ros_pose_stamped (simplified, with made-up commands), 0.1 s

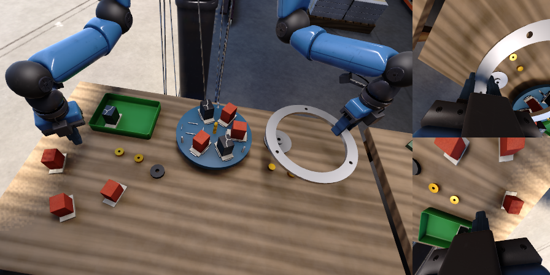R 486 -357 122, 0 0 -100, 41 -91 0, 0. L 478 436 177, 0 0 -100, 33 -94 0, 29. Base. Camera 837 -37 673, -54 9 -83, 4 100 8
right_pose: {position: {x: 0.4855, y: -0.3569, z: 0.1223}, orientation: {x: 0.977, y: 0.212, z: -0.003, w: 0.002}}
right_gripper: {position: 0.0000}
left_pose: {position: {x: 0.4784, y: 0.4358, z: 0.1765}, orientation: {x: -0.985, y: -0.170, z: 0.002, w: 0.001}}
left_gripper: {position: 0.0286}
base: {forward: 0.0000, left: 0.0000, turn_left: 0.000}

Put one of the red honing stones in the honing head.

right_pose: {position: {x: 0.4852, y: -0.3573, z: 0.1222}, orientation: {x: 0.977, y: 0.212, z: -0.003, w: 0.002}}
right_gripper: {position: 0.0005}
left_pose: {position: {x: 0.4782, y: 0.4351, z: 0.1786}, orientation: {x: -0.985, y: -0.170, z: 0.000, w: -0.009}}
left_gripper: {position: 0.0178}
base: {forward: -0.0001, left: 0.0000, turn_left: 0.000}
